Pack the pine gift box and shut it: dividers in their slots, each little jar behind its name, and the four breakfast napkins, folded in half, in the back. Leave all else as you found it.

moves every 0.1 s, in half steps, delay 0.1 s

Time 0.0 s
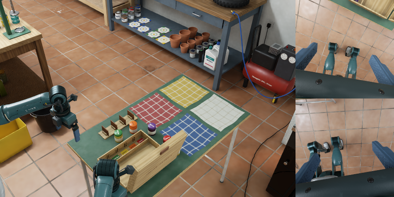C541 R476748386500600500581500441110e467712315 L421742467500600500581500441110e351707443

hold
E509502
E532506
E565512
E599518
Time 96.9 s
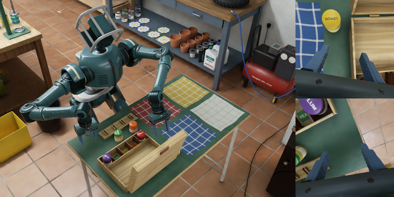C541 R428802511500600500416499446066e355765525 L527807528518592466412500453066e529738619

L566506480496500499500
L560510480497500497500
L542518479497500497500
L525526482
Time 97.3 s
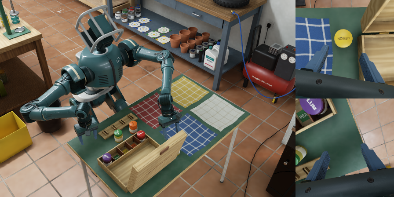C541 R428802511500600500416499446066e355765525 L540809523519591464412500453066e530743618

L512524487
L507516493
L500508497
hold
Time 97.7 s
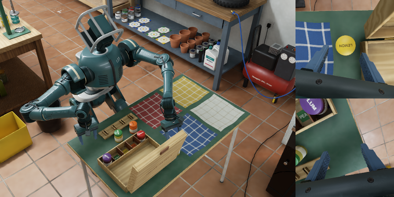C541 R428802511500600500416499446066e355765525 L542813521520591463412500453066e530748616

hold
hold
L501502499
L503504497
L503510494
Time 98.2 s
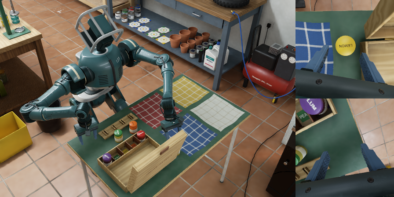C541 R428802511500600500416499446066e355765525 L542814521520591463412500453066e530748615

L501514493
L503518491
L504520490
L504520490
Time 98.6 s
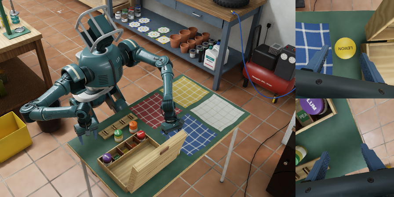C541 R428802511500600500416499446066e355765525 L543817519520591463412500453066e529751614

L504516493
L504512496
hold
L500504497
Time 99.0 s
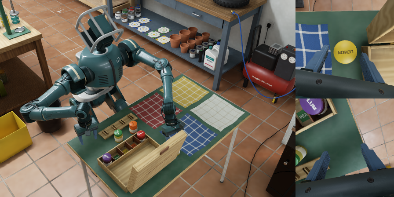C541 R428802511500600500416499446066e355765525 L543820518520591463412500453066e528754612

hold
L500500500500500500460
L499500501500500500460
L500500500500500500460
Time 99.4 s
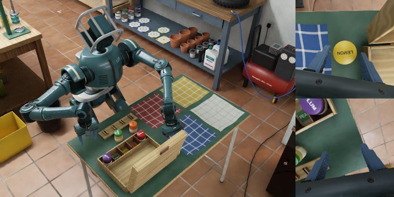C541 R428802511500600500416499446066e355765525 L543820518520591463412500453056e527754612

L500500500500500500460
L500500500500500500460
L500500500500500500490
L500500500500500500490
L500500500500500500490
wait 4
L500494500
L500486500
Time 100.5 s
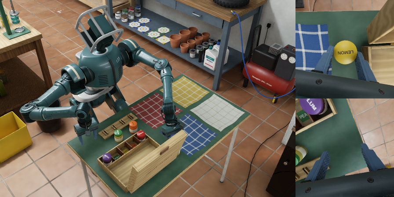C541 R428802511500600500416499446066e355765525 L543820518520591463412500453045e527754612

L500470500
L499458499
L499442499
L497434500
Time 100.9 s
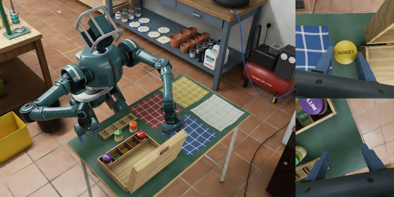C541 R428802511500600500416499446066e355765525 L543815518520591463412500453045e527752612

L483436500500504500500
L462448500500508500500
L442470497500512500500
L431488498500514500500
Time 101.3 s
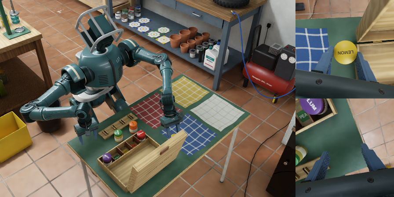C541 R428802511500600500416499446066e355765525 L539803518519591462411500455045e527745614

L424498496500516500500
L424498496499516499500
L424500496500516500500e484482493
L422500498500518500500
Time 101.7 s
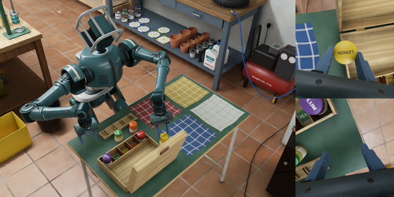C541 R428802511500600500416499446066e355765525 L524801517515591460406500465045e525742613

L424498496500518500500
L422498498500516500500
L425500498500516500500
L425500498500516500500
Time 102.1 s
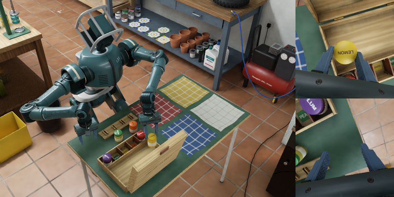C541 R428802511500600500416499446066e355765525 L508801517510591459403501477045e521739612

L425498498500516500500
L425498498500516500500
L425498498499516501500
L425498498499516501500
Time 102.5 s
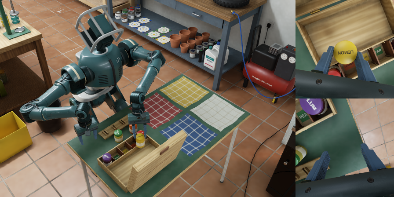C541 R428802511500600500416499446066e355765525 L493801516506591458401501488045e516738609

L425498498500516500500
L429502499500516500500
L446512499500512500500
L466522498500508500500
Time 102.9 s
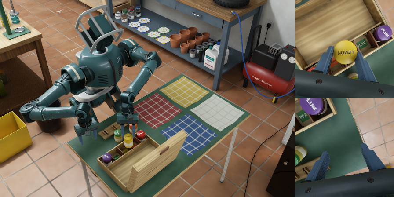C541 R428802511500600500416499446066e355765525 L477801516500591458400500500045e511738605

L484522499
L494516500
L499508501
hold
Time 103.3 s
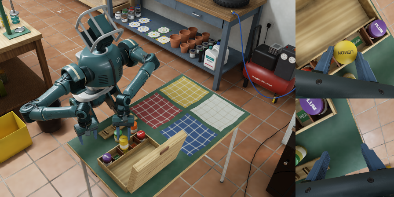C541 R428802511500600500416499446066e355765525 L472806516499591458400500503045e509740604

L500500500
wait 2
L501500501
L502502504e500492503
L500504506
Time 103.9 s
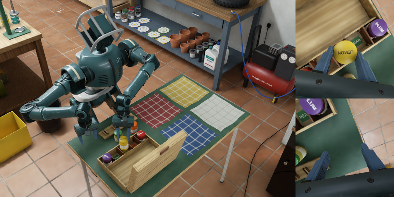C541 R428802511500600500416499446066e355765525 L472806516499591458400500503045e509741604

L500506506
L502508504
L501508501
L500510500
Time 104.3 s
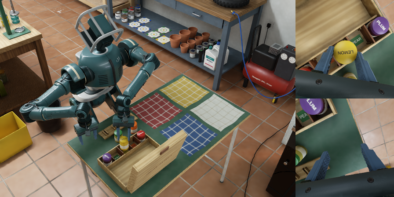C541 R428802511500600500416499446066e355764525 L473808517499591458400500503045e509740604

L499510501
L500510500
L500510500
L500510500
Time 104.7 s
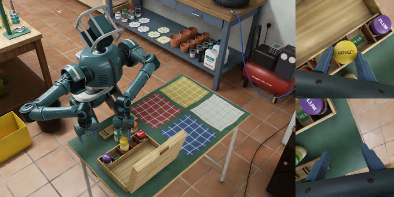C541 R428802511500600500416499446066e355764525 L473810517499591458400500503045e509741604

L500510500
L500510500
L500510500
L499510501
